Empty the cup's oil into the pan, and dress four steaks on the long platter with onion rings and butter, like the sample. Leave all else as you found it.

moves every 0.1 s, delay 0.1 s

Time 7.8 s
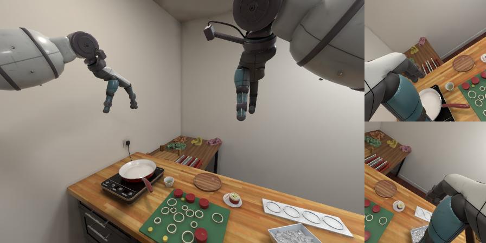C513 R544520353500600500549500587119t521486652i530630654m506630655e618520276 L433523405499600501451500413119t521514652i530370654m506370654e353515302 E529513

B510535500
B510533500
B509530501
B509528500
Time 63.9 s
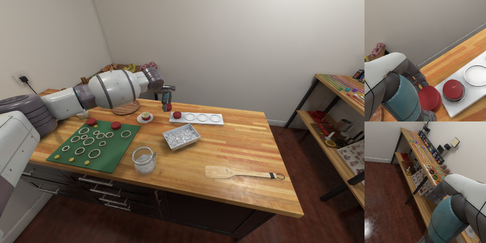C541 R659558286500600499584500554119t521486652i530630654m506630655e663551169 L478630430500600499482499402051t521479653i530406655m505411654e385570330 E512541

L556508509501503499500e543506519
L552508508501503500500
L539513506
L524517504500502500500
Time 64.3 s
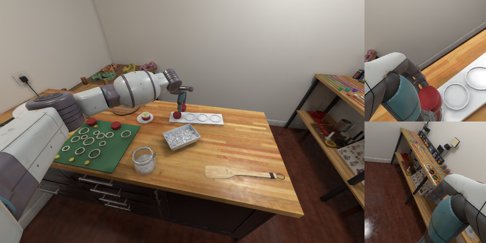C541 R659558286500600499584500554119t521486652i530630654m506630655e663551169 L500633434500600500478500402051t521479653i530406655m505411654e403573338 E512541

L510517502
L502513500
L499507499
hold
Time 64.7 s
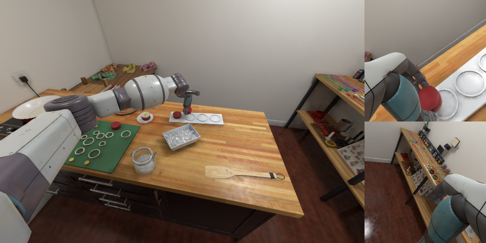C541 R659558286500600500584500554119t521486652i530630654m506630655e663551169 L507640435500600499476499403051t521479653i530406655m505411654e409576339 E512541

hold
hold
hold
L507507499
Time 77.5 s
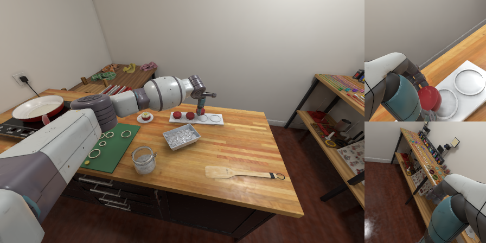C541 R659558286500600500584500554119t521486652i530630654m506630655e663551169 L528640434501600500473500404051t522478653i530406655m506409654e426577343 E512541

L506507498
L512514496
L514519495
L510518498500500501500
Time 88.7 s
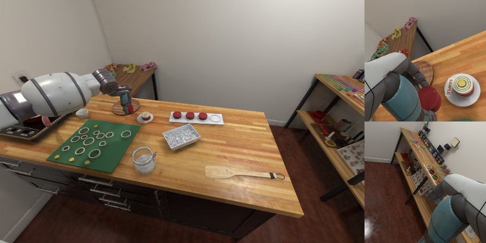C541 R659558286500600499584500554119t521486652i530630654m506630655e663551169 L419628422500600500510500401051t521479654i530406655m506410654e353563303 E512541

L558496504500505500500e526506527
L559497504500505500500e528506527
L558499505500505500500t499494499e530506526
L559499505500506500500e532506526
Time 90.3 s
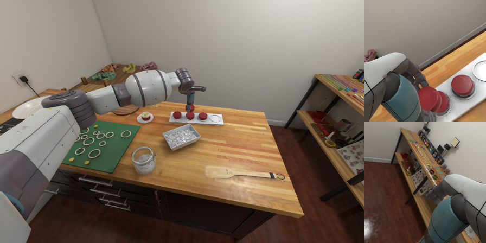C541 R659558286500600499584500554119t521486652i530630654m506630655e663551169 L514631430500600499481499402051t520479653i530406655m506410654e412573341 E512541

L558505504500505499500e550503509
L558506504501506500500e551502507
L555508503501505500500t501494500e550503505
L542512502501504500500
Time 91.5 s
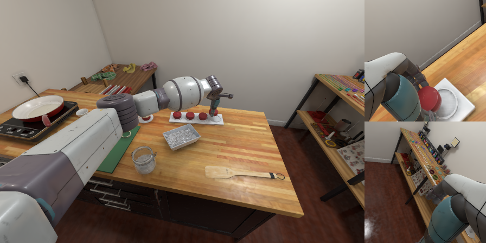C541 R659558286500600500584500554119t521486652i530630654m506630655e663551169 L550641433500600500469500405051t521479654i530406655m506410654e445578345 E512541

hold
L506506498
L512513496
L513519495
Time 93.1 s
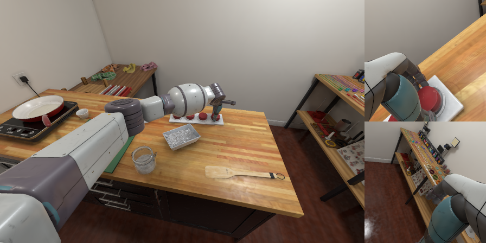C541 R659558286500600500584500554119t521486652i530630654m506630655e663551169 L554650431500600500470500405052t521480654i530405655m506410654e450582343 E512541

Lt500501500i500499499m500499500
Lt500501500i500498500m500498500
Lt500505500i500495500m500494500
Lt500506500i500494500m500491500
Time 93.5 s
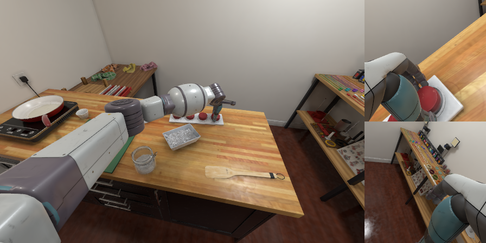C541 R659558286500600500584500554119t521486652i530630654m506630655e663551169 L554650431500600500470500405055t521481654i530404655m506408654e450582343 E512541

Lt501503500i500496500
Li500499500
hold
L500499500
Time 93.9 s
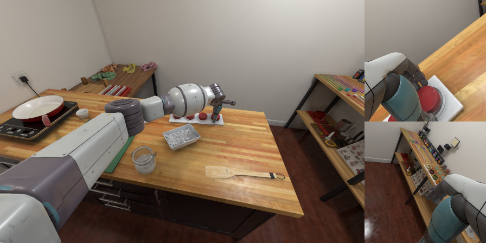C541 R659558286500600500584500554119t521486652i530630654m506630655e663551169 L554650431500600500470500405067t521486654i530399655m506399655e450582343 E512541

hold
hold
L500495500
L500487500
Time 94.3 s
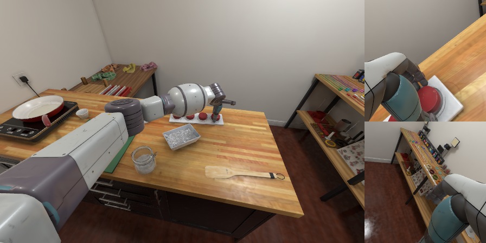C541 R659558286500600500584500554119t521486652i530630654m506630655e663551169 L554650431500600500470500405066t521485654i530399655m506399655e450581343 E512541

L500479501
L500478500
L500484500
L500492500
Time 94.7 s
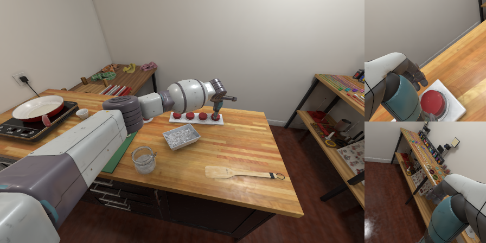C541 R659558286500600500584500554119t521486652i530630654m506630655e663551169 L554643431500600500470500405066t521485654i530399655m506399655e449579344 E512541

hold
hold
hold
L497489500t500498500i499502500m500502500
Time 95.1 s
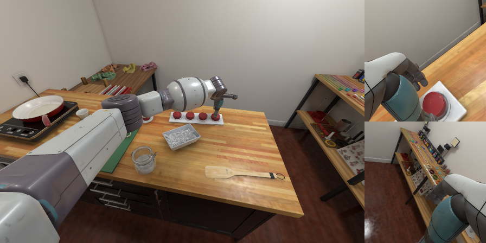C541 R659558286500600500584500554119t521486652i530630654m506630655e663551169 L554641431500600500470500405066t521485654i530399655m506399655e448578344 E512541

L491480499t500495500i499505500m500505500e488488503
L473480497500499500500t500491500i500508500m500509500e471489502
L456491494500498500500t500489500i500510500m500510500e455495499
L443499493499496500500t500489500i500511500m500511500e445501496
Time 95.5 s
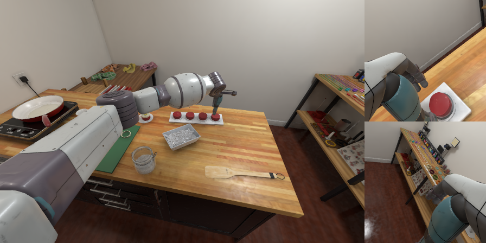C541 R659558286500600500584500554119t521486652i530630654m506630655e662551169 L550635431500600501470500405057t521481654i530404655m506404655e443575345 E512541

L440500494499496500500t500490500i500511500m500511500e444501493
L440500494499497500500t500490500i500506500m500505500e445501490
L441500493499497500500t500496500i500505500m500505500e446499488
L441501493499497500500t500500499i500501500m500501500e448498486
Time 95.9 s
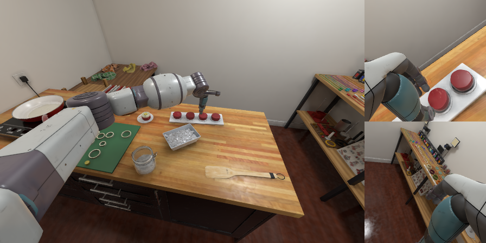C541 R659558286500600500584500554119t521486652i530630654m506630655e663551169 L524634427500600501475501403030t522467654i530416655m506417655e416575341 E512541

L440501493499497500500t500496498i500504499m500503499e449498484
L440500494499497500500t500498500i500502500m500502500e451497482
L440501493499497500500t500498500i500502500m500501500e453497481
L441500493500497500500t500496500i500503500m500501500e455496479
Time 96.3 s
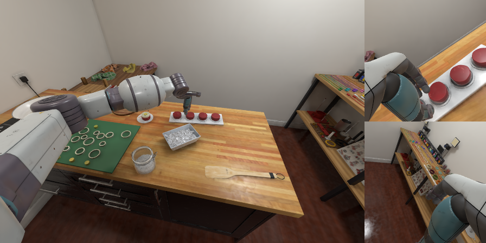C541 R659558286500600500584500554119t521486652i530630654m506630655e663551169 L503634425500600500479500402025t522464653i530420654m506419654e400574336 E512541

L441500493500497500500t499500500i500501500e456495477
L441499494499496500500i500499500e458493476
L441500493499496500500t500502500e460493475
L441500493499497500500i500499500e461493474
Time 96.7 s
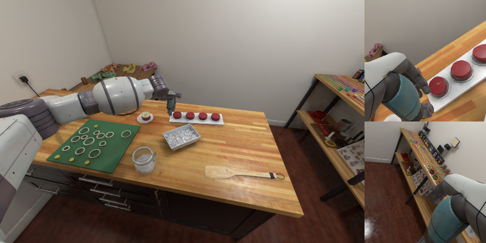C541 R659558286500600500584500554119t521486652i530630654m506630655e663551169 L476635422500600500484500401023t521464653i530420655m506420654e377572324 E512541

L441500493500497500500e463493473
L440501494500497501500e465492472
L441500494500497500500e467491472
L441499494499497500500e468490471
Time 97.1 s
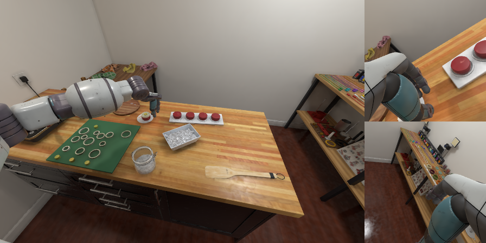C541 R659558286500600500584500554119t521486652i530630654m506630655e663551169 L455635419500600500488500401024t521464653i530420655m506420654e366570315 E512541

L441501492499497500500e470491471
L441499493500497500500e472490470
L441500493500496500500e474490470
L440501493500496500500e477490471
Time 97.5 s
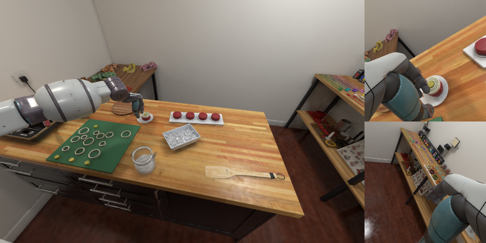C541 R659558286500600500584500554119t521486652i530630654m506630655e663551169 L431634416500600500492500400024t521464653i530420655m506420654e353565303 E512541

L441501493500497500500
L440499494500497500500
L441500493499497500500
L441500493500497500500
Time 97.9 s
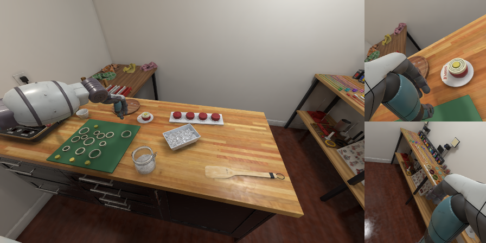C541 R659558286500600500584500554119t521486652i530630654m506630655e663551169 L407635414500600500497500400024t521464653i530420655m506420654e344562291 E512541

L441500494500497500500
L441500493500496500500
L441501493500496500500
L445506494500497501500
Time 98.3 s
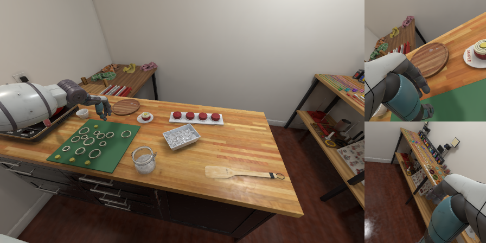C541 R659558286500600500584500554119t521486652i530630654m506630655e663551169 L383635411500600500501500400024t521464653i530420655m506420654e338558281 E512541

L452513495500498500500
L468521496500498500500
L484522498
L497516500
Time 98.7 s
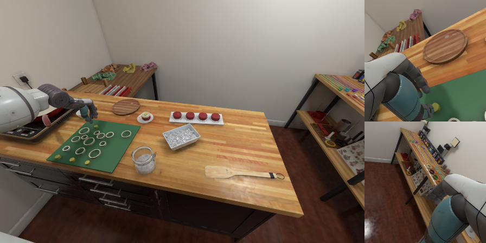C541 R659558286500600500584500554119t521486652i530630654m506630655e663551169 L364639409501600500505500400024t521464653i530420655m506420654e336557275 E512541

L500506501
hold
L501500499
hold
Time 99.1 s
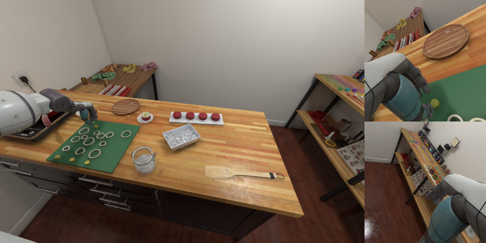C541 R659558286500600500584500554119t521486652i530630654m506630655e663551169 L363643409500600500505500400024t521464653i530420655m506420654e336558276 E512541

hold
L500507501e501499503
L501514502e502501505
L501518502
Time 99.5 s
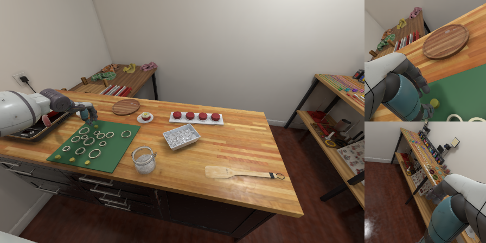C541 R659558286500600500584500554119t521486652i530630654m506630655e663551169 L363645409500600500505500400024t521464653i530420655m506420654e336558277 E512541

L501517501
L499514500
L499510499
L499505500
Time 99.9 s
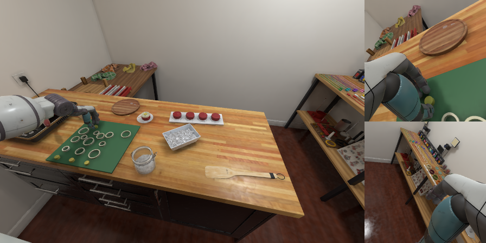C541 R659558286500600500584500554119t521486652i530630654m506630655e663551169 L363650409500600500505500400024t521464653i530420655m506420654e337559277 E512541

L500502500
hold
hold
Lt500497500i500503500m500503500
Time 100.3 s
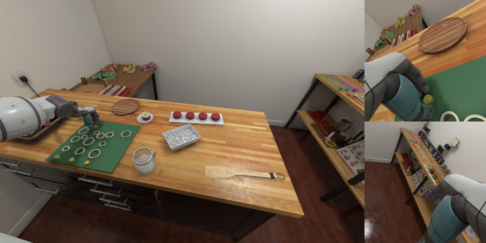C541 R659558286500600500584500554119t521486652i530630654m506630655e663551169 L363652409500600500505500400024t521464653i530420655m506420654e337559278 E512541

L500501499t500496500i500505500m500504500
L500501499501500500500t500496500m500504500
Lt500496500i500505500m500504500
L500501500t500501500i500500499m500504500
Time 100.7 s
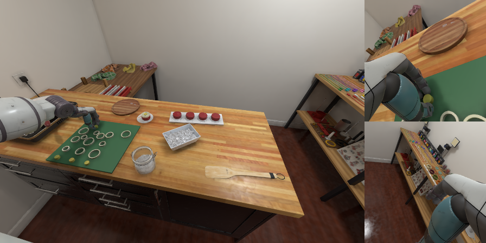C541 R659558286500600500584500554119t521486652i530630654m506630655e663551169 L363652409500600501505501400018t521462653i530423655m506424654e337559278 E512541

Li500500499m500504500
Lm500505500
Li500499500m500505500
Lm500505500
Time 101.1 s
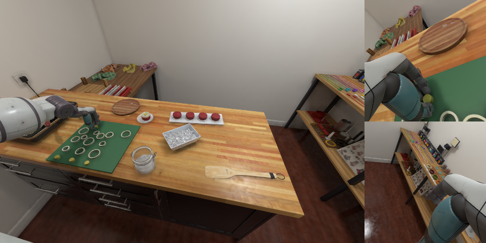C541 R659558286500600500584500554119t521486652i530630654m506630655e663551169 L363652409500600501505501400016t521462653i530423654m506429654e337559278 E512541

Lm500505500
Lt500499500i500501500m499500500
Lt500497500i500502500
Lt500496500m500499500
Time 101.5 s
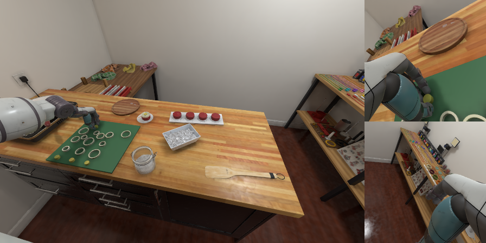C541 R659558286500600500584500554119t521486652i530630654m506630655e663551169 L363652409500600501505501400014t521462653i530422654m506434655e337559278 E512541

Li500502500
Li500503499m500501499
Lt500496499i500504499m500502499
hold
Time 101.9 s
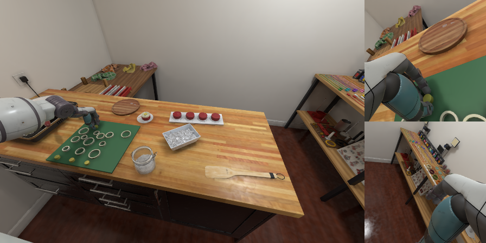C541 R659558286500600500584500554119t521486652i530630654m506630655e663551169 L363652409500600501505501400012t521460653i530423655m506433654e337559278 E512541

hold
L500490500
L501477501
L509462503500501500500
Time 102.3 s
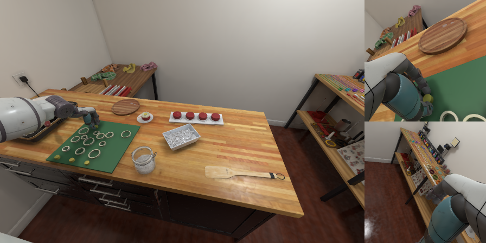C541 R659558286500600500584500554119t521486652i530630654m506630655e663551169 L363651408500600501505501400011t521460653i530423654m506434654e337559277 E512541

L521458504
L538466508500502500500
L550481511500503500500
L558495513499504500500e513506525
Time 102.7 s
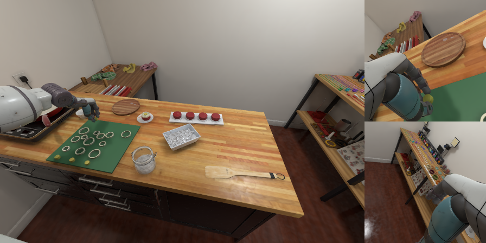C541 R659558286500600500584500554119t521486652i530630654m506630655e663551169 L371636410500600501504501400011t521460653i530423654m506434654e336557277 E512541

L559499514499503500500
L559500513500503500500
L559501511500503500500
L558499512500504500500
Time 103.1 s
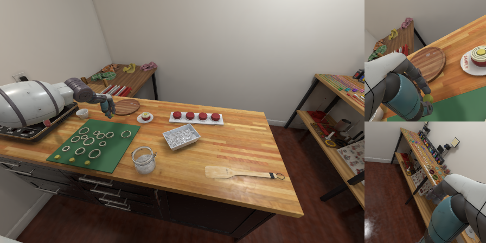C541 R659558286500600499584500554119t521486652i530630654m506630655e663551169 L397635416500600500498500400011t521460653i530423654m506434654e344562291 E512541

L559499513500504500500e522508531
L559501513500503500500
L559501512500503500500
L558500512500503500500
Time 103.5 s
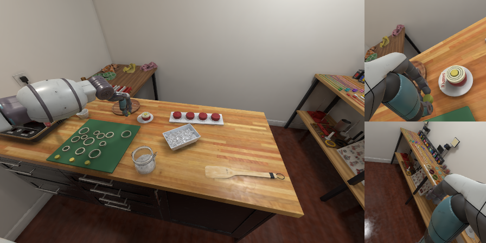C541 R659558286500600499584500554119t521486652i530630654m506630655e663551169 L418634421500600500494500400011t521460653i530423654m506434654e351564300 E512541

L558500512500504500500t502496499e530508531
L558500512500504500500e532506531
L559500512500503500500e534506531
L559500512500503500500e536508530
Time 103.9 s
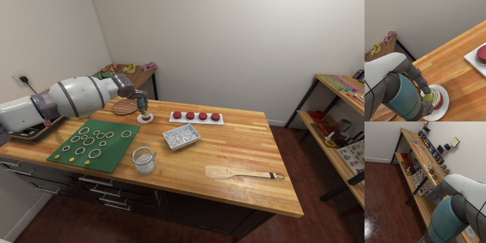C541 R659558286500600500584500554119t521486652i530630654m506630655e663551169 L441635426500600500489500401011t522460653i530423655m506434654e363568313 E512541

L559501512501503500500e537508529
L558500512501503500500e539506528
L558501512500503500500
L558499512500504500500
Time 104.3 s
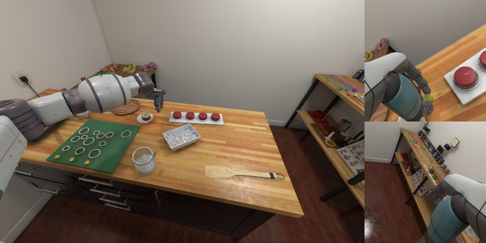C541 R659558286500600499584500554119t521486652i530630654m506630655e663551169 L465635430500600500485500401011t522459653i530423655m506434654e378571325 E512541

L556500512500504500500
L543508509
L528514506501501500500e523506510
L511518502e510505504
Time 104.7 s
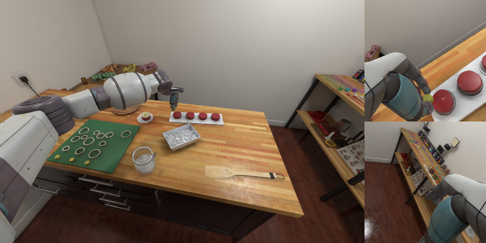C541 R659558286500600499584500554119t521486652i530630654m506630655e663551169 L487635435500600499481499402011t522459653i530423655m506434654e395574334 E512541

L503513500
L498507500
hold
hold
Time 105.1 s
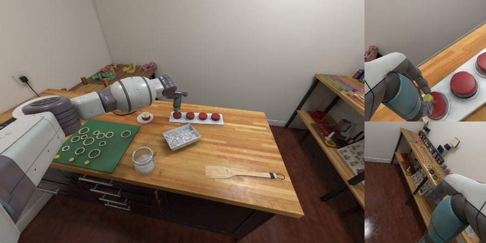C541 R659558286500600500584500554119t521486652i530630654m506630655e663551169 L490641436500600500480500402011t522459653i530423655m506434654e398575335 E512541

hold
hold
L499505499
L499510497
